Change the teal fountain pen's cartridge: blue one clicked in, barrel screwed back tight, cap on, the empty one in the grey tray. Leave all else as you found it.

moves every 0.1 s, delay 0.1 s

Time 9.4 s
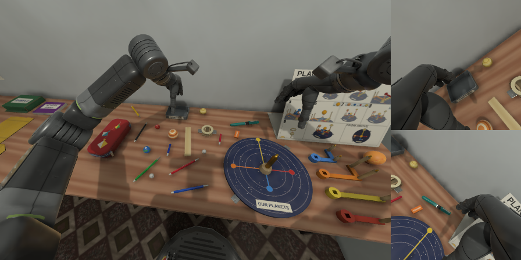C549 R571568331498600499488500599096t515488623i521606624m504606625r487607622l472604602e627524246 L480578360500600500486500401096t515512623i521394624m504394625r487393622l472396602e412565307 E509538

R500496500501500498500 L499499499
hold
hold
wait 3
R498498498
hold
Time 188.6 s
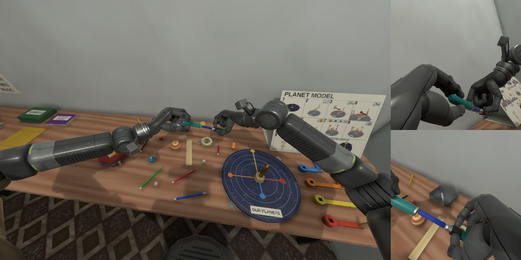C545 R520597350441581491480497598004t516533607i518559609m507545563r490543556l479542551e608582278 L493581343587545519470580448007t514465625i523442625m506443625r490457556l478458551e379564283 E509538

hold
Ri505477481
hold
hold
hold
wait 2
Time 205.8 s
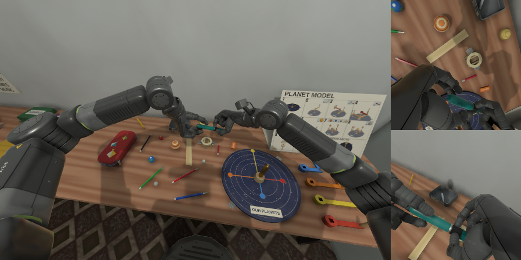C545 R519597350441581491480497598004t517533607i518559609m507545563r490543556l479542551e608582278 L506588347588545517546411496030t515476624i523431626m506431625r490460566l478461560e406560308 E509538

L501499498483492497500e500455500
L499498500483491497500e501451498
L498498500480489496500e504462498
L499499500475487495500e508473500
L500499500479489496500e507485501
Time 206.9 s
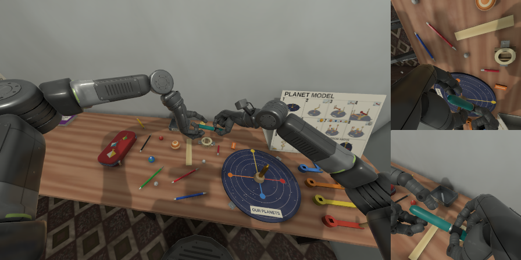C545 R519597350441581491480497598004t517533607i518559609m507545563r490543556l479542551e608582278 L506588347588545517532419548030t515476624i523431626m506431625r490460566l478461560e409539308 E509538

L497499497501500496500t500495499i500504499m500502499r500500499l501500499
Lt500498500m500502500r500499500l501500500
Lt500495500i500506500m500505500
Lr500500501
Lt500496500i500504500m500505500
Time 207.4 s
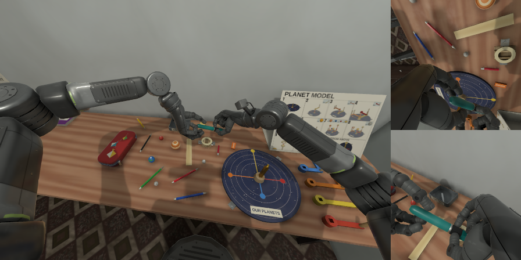C545 R520597350441581491480497598004t517533607i518559609m507545563r490543556l479542551e608582278 L506588346589541517529417548024t515473624i523435625m506433625r490459566l479461559e407540307 E509538

Lt500496500i500506500m500505500
Lt500496500i500506500m500505500
Lt500496500i500505500m500505500
Lt500501500i500501499m500505500
Lt500501500m500505500
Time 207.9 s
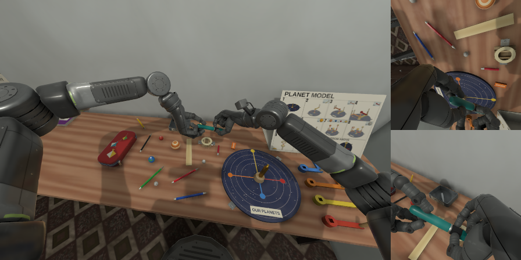C545 R520597350441581491480497598004t517533607i518559609m507545563r490543556l479542551e608582278 L506588346589541517529417548012t515468625i524442626m506441625r490460566l479461560e406540307 E509538

Lm500505500
Lm500505500
Lt500496499m500501499
Lt500491498i499503499m500502498r500500498l500500498
Lt500492498i500502499m500501498r500500497
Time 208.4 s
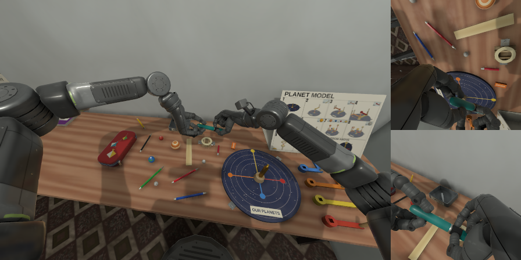C545 R520597350441580491481497598004t517533607i518559609m507545563r490543556l479542551e608582278 L506588346589541517529417548010t515469625i524442625m506446626r490460566l479461560e406540307 E509538

Li500503500m500503499l500500497
Lt501493498i499504499r500500497
Lt501493498m500504498r500500497l501500497
Lr500500497
Lr500500497l501499498
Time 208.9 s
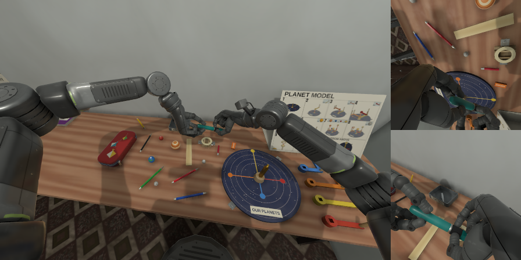C545 R520597350441581491480497598004t517533607i518559609m507545563r490543556l479542551e608582278 L506588346589541517529417548008t515467624i524442625m507445625r490460562l479461556e406540307 E509538

L500499499507503501500r500500497l500499498
L500499499518508503500t500494499i500503499m499502499r500499498
L500499499532514506500t500495499e495486494
Rt500523486i506476478 L500499499543519508500r499498500
L500499499549522509500
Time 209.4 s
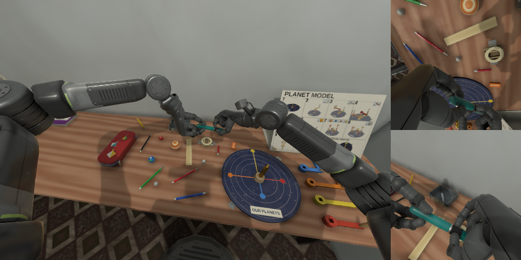C545 R520597350441581491480497598004t517533607i518559609m507545563r490543556l479542551e608582278 L506589346589541517537410524008t515467624i524442625m506445625r491460559l479460553e405538306 E509538

L500499499549523510500
L500499499547522509500t500494498
Re500501500 L501498499546521508500e488519497
L501498499546521508500e482541497
L501498500548522508500e480561494
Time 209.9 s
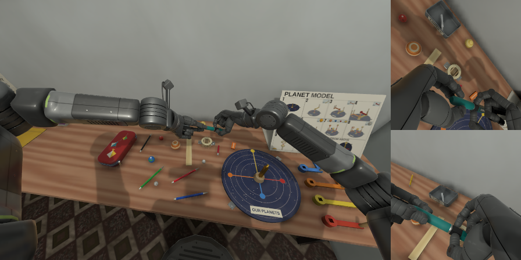C545 R520597350441581491481497598004t516533607i518559609m507545563r490543556l479542551e608582278 L506589346590541516542436436008t515467624i524442625m506445625r490458559l479460553e400537303 E509538

L500498500551523509500e478570487
L499499500553523509500e479572479
L499498500553522508500e482567473
L499499501550521508500e488560472
L499499500546520508500
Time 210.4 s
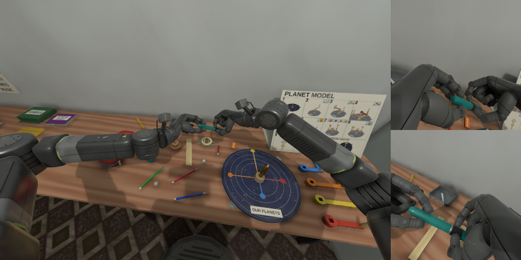C545 R520597350441581491480497598004t516533607i518559609m507545563r490543556l479542551e608582278 L506588346590541516510518402008t515467624i524442625m506445625r490458559l479460553e390569295 E509538

L499500500540518507500
L500500500534515506500
L500501500529513505500t499495499i499504499
L500501500528513505500e529563476
L499501501534515506500e538557482
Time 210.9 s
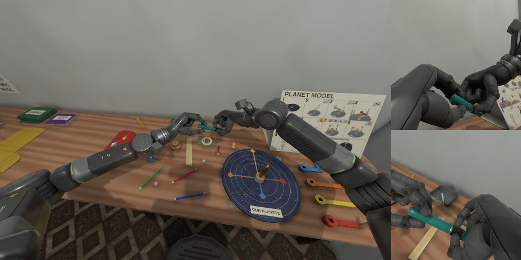C545 R520597350441581491480497598004t515533607i518559609m507545563r490543556l479542551e608583278 L506588346589541517477574437008t515467624i524442625m506445625r490458559l479460553e392594283 E509538

L499499500542519507500
L500499500547522508500
L500498500551523509500
L500497499552524509500
Rt503524485i505477480 L500497499553525509500m501501500
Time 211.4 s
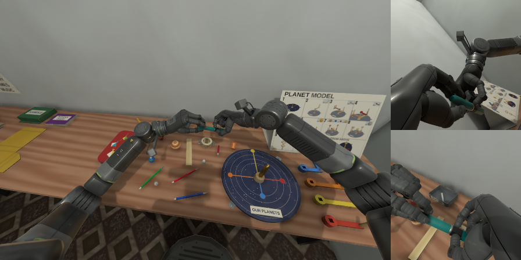C545 R520597350442581491481497598004t515532608i518558608m507545563r490543556l479542551e608583278 L506589347589542518456589512008t515466624i524442625m506445625r490458559l479460553e410611284 E509538

L501497499553525510500
L501497499552524510500
L501497499553524511500
Rt504525483i505478482 L500497500553524511500
L500497500553524511500
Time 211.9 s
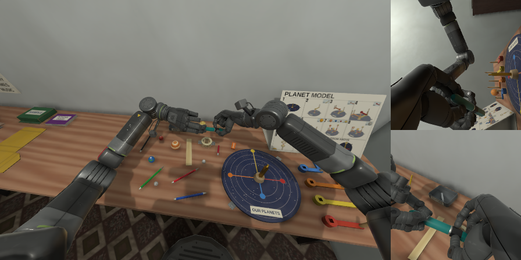C545 R520597350442581491481497598005t515532608i519558607m507545563r490543556l479542551e608582278 L506589346590540518469531590007t516466624i524440626m507446625r490458559l479460553e420599300 E509538

L500498500552524511500
L500498500553524511500t498497499m500501500e502477513
L500498500552524510500
L500498499552524510500m500499500
Ri505478483 L499498499552524510500i499505498
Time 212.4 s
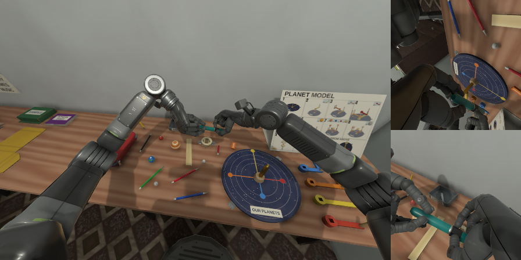C545 R519597350441581491481497598005t516532608i518558607m507545563r490543556l479542551e608582278 L506589346590541517511441580007t516466624i524440626m507448624r490458559l479460553e421586308 E509538

Rt503526482 L499499500552523510500m500499500
L500499500552524510500t499498499r500500501l500500501
L500499500552524510500
L500498500552524510500
L500498500552523509500t499497499m500498501
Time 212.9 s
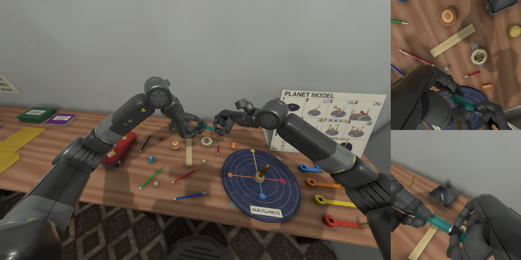C545 R520597350441580491481497598005t517532608i519558607m507545563r490543556l479542551e608582278 L506589346589541517543410492007t515467624i523441625m506448624r490458560l478460554e413582307 E509538

L500499499552523509500
L499499499547521508500
Rt503526481i505478484 L500498499539518507500
L500498499526512505500
L500498499512505502500
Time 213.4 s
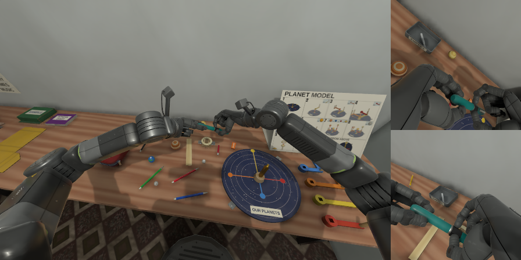C545 R520597350441580491481496598005t516532608i519558607m507545563r490543556l479542551e608582278 L506589346589541517535459416008t516467624i523441625m506447624r490458560l478460554e401585298 E509538

hold
hold
Li500504499
L500499499t499498500i500502500
Lt500501500i499500500
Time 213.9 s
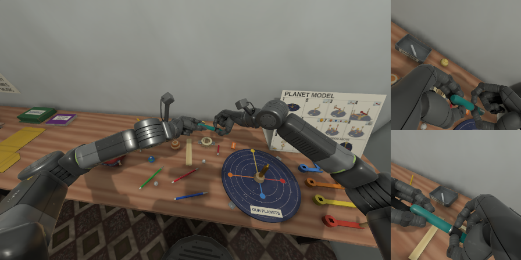C545 R520597350441580491480496598005t516532608i519558607m507545563r490543556l479542551e608583278 L506589346589541517532468411008t515467624i524441626m506446625r490458560l478460554e399585296 E509538

Li500499500m500499500
Lt500502500i500498500m500498500
Lt500503500i500498500m500497500
Lt500504500i500497500m500496500
Ri505478485 Lt500506500i500494499m500487500r500500502l500500502
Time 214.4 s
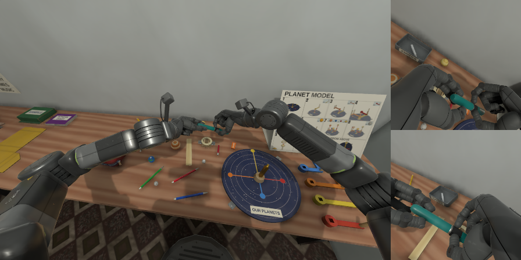C545 R520597350441580491481497598005t516532608i518558608m507545563r490543556l479542551e608583278 L506589346589541517532468411013t515470624i523438626m506444625r490458560l478460554e399585296 E509538

Lt500503500m500485500
Lt500502500i500497500m500487500r500500503
Lm500497501l500500502
Ri505477482 L493496498t500506500i500495500m500497501r500500502
L483491496t500511500i500489500m500493501r500500502
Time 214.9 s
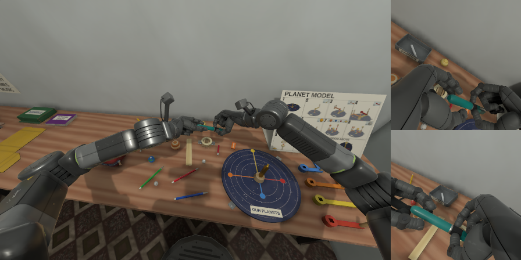C545 R520597350441581491480497598004t516533607i518559609m507545563r490543556l479542551e608582278 L506588346589541517532468411027t515474624i523433626m506430625r490458563l478460557e399585296 E509538

L475487494t500516500i500484500m500487500l501500501
L473486493m500488500r500501501l501500501
L479489495493497499500r500501501
L490495498481491497500t500503500l500501501
L499498500468485494500r500501501
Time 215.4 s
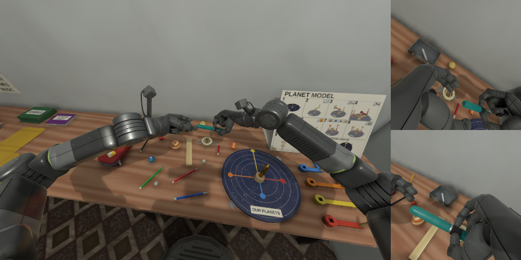C545 R520597350441581491480497598004t516533607i519559609m507545563r490543556l479542551e609582279 L495583344589541517534462414058t515490624i523416626m506416625r490459565l479460558e390580291 E509538

L502499500458481492500
L501499499453479491500l501500501
L500499498451478491500
L500499498451478491500
L501498499451478491500
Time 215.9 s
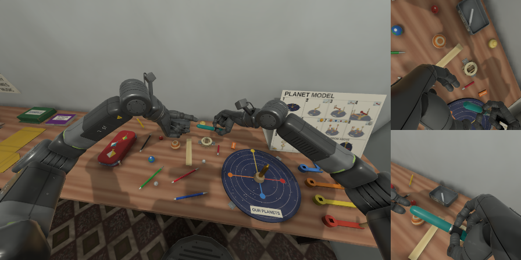C545 R519597350441581491480497598004t516533607i519559609m507545563r490543556l479542551e608582278 L495583344590541518544412481060t515491624i523416625m506416625r490460566l479461560e400577301 E509538

L501499499452479492500
L501499499452479491500
L500499498452478491500
L500499498452478491500
L500499499451478491500
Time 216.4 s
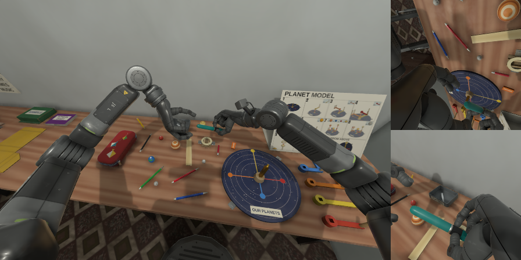C545 R519597350441581491480497598004t516533607i519559609m507545563r490543556l479542551e608582278 L495583344589541517519430569060t515491624i523416625m506416625r490460566l479461560e408578306 E509538

L500500499452478491500
L500499499452477491500
L500499499452477491500
L500499499452478491500
L500499499452478490500
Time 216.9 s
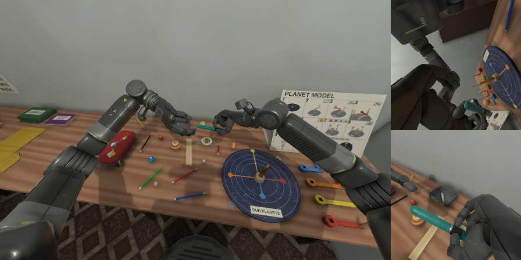C545 R520597350441581491480497598004t516533607i519559609m507545563r490543556l479542551e608582278 L495583344589542517477508597060t515491624i523416625m506416625r490460566l479461560e409586302 E509538

L500499498452478490500
L500500498451477491500
L500499499452478491500
L500499499452478491500
L500499499456479492500
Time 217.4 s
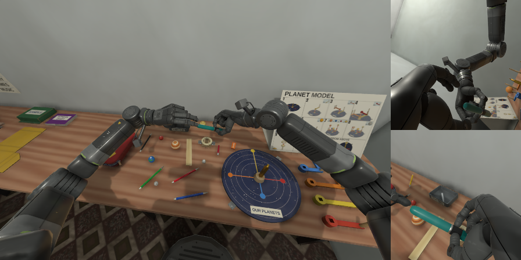C545 R520597350441581491480497598004t516533607i519559609m507545563r490543556l479542551e608582278 L495583344589541517455580541060t515491624i523416625m506416625r490460566l479461560e400597290 E509538

L500499498464482493500
L501499499476488495500
hold
L501499500498499499500
hold
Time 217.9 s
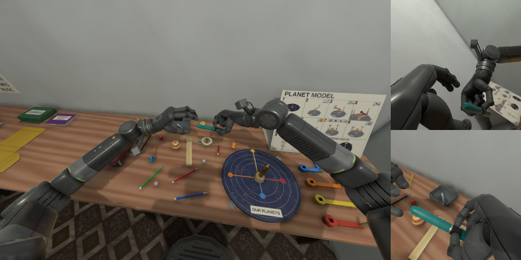C545 R520597350441581491480497598004t516533607i519559609m507545563r490543556l479542551e608582278 L495583344589541517459591491060t515491624i523416625m506416625r490460566l479461560e392599280 E509538

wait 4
L501498498
hold
hold
hold
Lt500501500i500498500m500501499
Lt500506501i498492501m499515494
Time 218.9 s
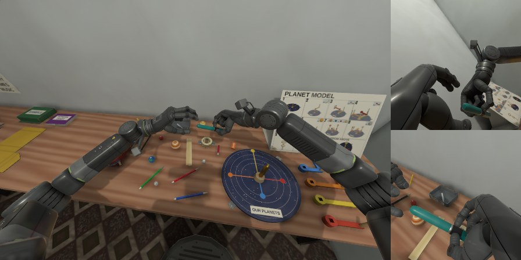C545 R520597350441581491480497598004t516533607i519559609m507545563r490543556l479542551e608582278 L495583344590541517460591492060t515491624i523416625m506416625r490460566l479461560e392599280 E509538

Lt500514500i495485500m499533477
Lt500518499i494483499m500537460
L500499499t500516498i494486497m500525457
Li498493498m500509473
Li498498499m501503491
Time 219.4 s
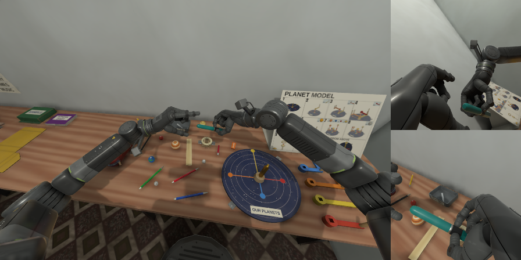C545 R520597350441581491480497598004t516533607i519559609m507545563r490543556l479542551e608582278 L495583344590541517460591492069t515510623i517396624m506456581r490460566l479461560e392599280 E509538

Lm501500496
Lt500499500i498501500
R500499497499503499500 L501499499499496502500t500494502i499506501
R500499494498509497500 L502500499499489505500t500489502i500511501
R500499492498513495500 L503500499499485508500t500485501i500509500
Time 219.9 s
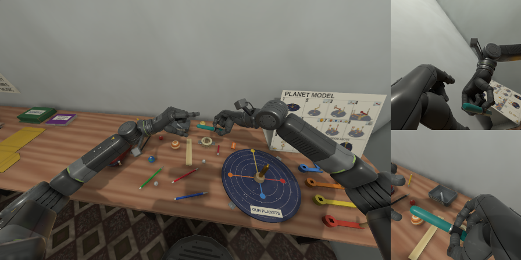C545 R519597349442581492483498599004t516533607i519559609m507545563r490543556l479542551e608582278 L495583344588543520458590489065t515510624i515403626m507456574r490460566l479461560e392598279 E509538

R500499491498515495500 L503500498498484508500t500488499
R500500491498515495500e497494505 L503500499498484508500t500491495i500506491
R500500491498514495500 L504501499498484508500t500492489i500509486
R500500492497514494500 L504499499499483507500t501489484i501511483
R500499492497514495500 L503499500499483507500t501491486i501510489
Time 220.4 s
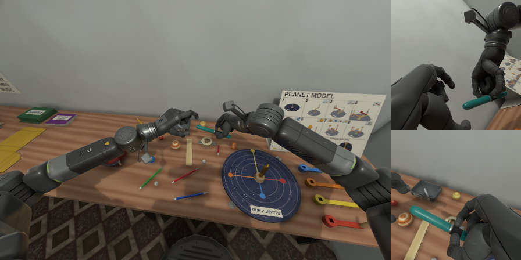C545 R520598346449586503509502600004t516533607i519559609m507545563r490543556l479542551e608580280 L496585345572555541451583474038t515491618i515418616m507456574r490460566l479461560e383584280 E509538

R499499491498514495500 L502501500498483508500t501489492i501510495e500463516
R499500491498514495500 L502503501498483509500t499498499i499499500
R499499492498514494500 L504503500498483509500t500495498i501503498m500500497r500499498l500500498
R500500492497515494500 L504502500498483508500t500497499i500503499m499500500r500499500l500501500
R500499493498511496500 L504501500498483508500r500500501
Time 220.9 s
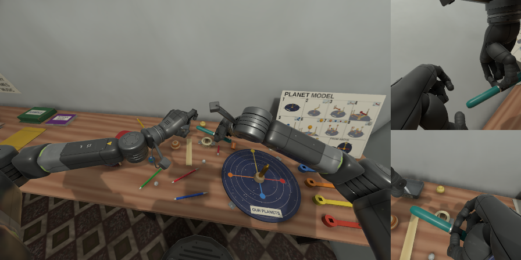C545 R520598343459591511534504594004t516533607i519559609m507545563r490543556l479542551e602579285 L497586347549565558451576456024t516480607i516426608m507456573r490460565l479461559e384568289 E509538

R500499496499505498500 L504501500498484508500t500498500m500500502r500500501l500500501e523492524
Rt504524483 L505501500498484508500e526495525
L505501501498483508500e529497526
R501499499 L504500500498487506500t500499499i500503499m500500499r500500499l500500499e523501519
Lt501499500i500501500m500501500r500501500l501500500e514498510
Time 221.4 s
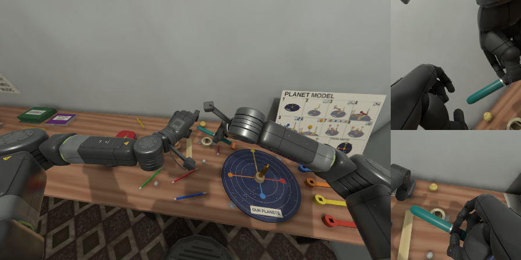C545 R520598341463592513541504591004t517533607i519559609m507545563r490543556l479542551e599578288 L498588347522573565456567440019t516477606i517430607m506456575r490459566l478461560e395566300 E509538

L499499499500498501500i500501500m500500499
L499499499t500498500i500502500m500500497r500500498l500499498
Lt500499500i500499500m500499500r500499500l500500501
Lt500501500m500500501r500500501l500500501
Lt500501500l500500501
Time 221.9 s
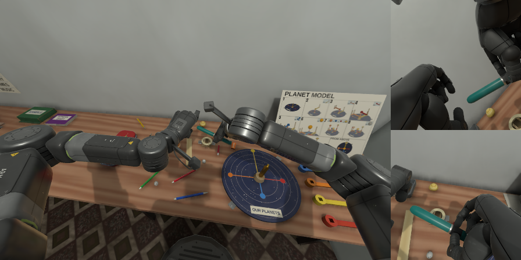C545 R520598341463592513541504591004t517533607i519559609m507545563r490543556l479542551e599578288 L497588347518573566457566438016t517475606i517432607m506456573r490460565l479461559e399565303 E509538

L504500498
L510502497
L518506496500500501500
L525510495501501501500
L524512497501501501500
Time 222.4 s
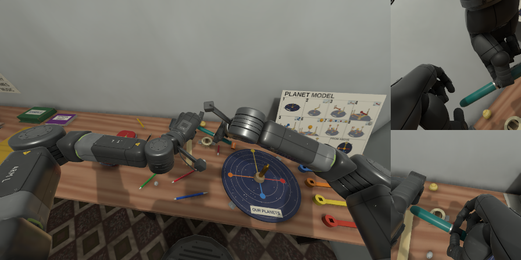C545 R520598341463592513541504591004t517533607i519559609m507545563r490543556l479542551e599578288 L502590347518573566457566438017t517476606i517430607m506456574r490460566l478461559e402567305 E509538

L517513502
L509509505
L504507505
L502503503
hold
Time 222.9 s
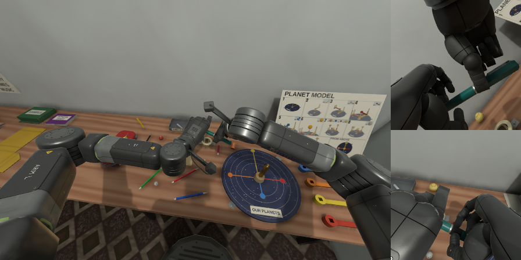C545 R520598341463592513541504591004t517533607i519559609m507545563r490543556l479542551e599578287 L509595348518573566456566439017t517476606i517430607m506456574r490460566l478461559e410572308 E509538

L500499499
Lt500497500i500503500
Lt500495500i500504500
Li500504500
Lt501497500i501504500
Li501504500
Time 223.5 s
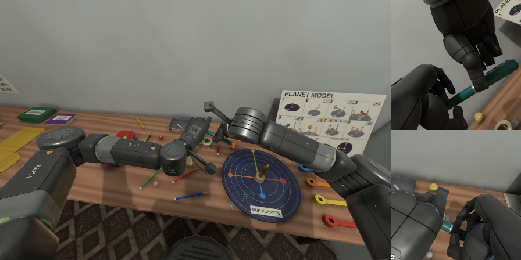C545 R520598341463592513541504591004t517533607i519559609m507545563r490543556l479542551e599578287 L509596348518573566456566439011t517471606i517434607m506456574r490460566l478461559e410572308 E509538

Lt500499500i500504500
Lt500498500i500504500
Lt500497500i500504500
Lt500497500i500504500
Lt500497500i500504500
Lt500501500i500501500
Lt501495497i501505497m500500498r500499498l501500499
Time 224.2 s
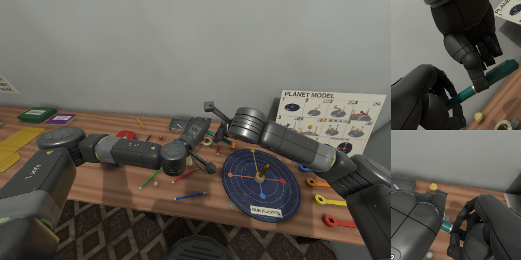C545 R520598341463592513541504591004t517533607i519559609m507545563r490543556l479542551e599578287 L509596348518573566456566439004t517468607i518441608m506456574r490460566l478461559e410572308 E509538

Lt501489494i502510494m500500497r500500497l501500497
Lt502485492i503513492m500500497
Lm500500497r500500497
Lt501486493i502515492m500500497r500500497l500500498
Lm500500497r500500497l500500498
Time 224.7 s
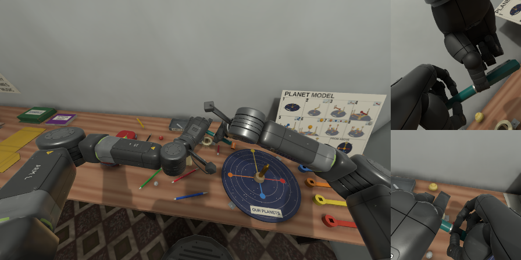C545 R520598341463592513541504591004t517533607i519559609m507545563r490543556l479542551e599578287 L509595349518573566456566439002t519466606i521441608m506456570r490460562l479460556e410572308 E509538

Lm500500497r500500497l500500498
Li500515491m500500497r500500497l500499498
hold
Lt501486492m500500497r500499497l500499498
hold
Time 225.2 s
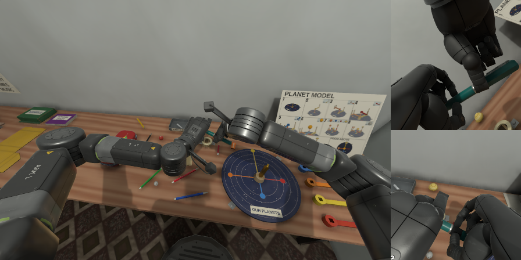C545 R520598341463592513541504591004t517533607i519559609m507545563r490543556l479542551e599578287 L509596348518573566456566439002t517466606i519442608m506456566r490460559l479459553e410572308 E509538

R500499499499500501500 L500499500501500500500
R500499500493499503500 L500499500507501497500t503486492m500499498r499499499l500499498e497504497
R501500500487497506500 L499499499513502494500
R501499500484496508500 L499500499516503492500
R501500500484496509500 L500500499517504492500i503515490r500498499
